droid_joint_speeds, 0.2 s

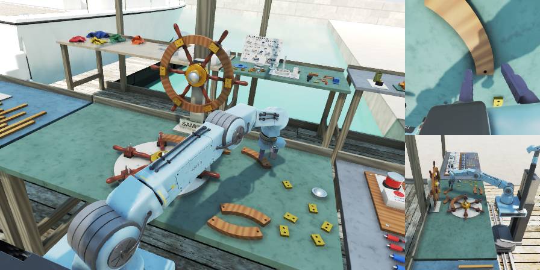R joints 20 69 -4 38 -13 82 -83, 748 -242 47, 11 8 -99, 58 -82 0, 48. Torso joints 525. Base. Camera -251 -288 651, 84 26 -48, 34 -94 8

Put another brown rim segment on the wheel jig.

[0.02, 0.07, 0.01, -0.05, 0.01, -0.03, -0.04, 0.34, 0.000, 0.000, 0.000, 0.00]
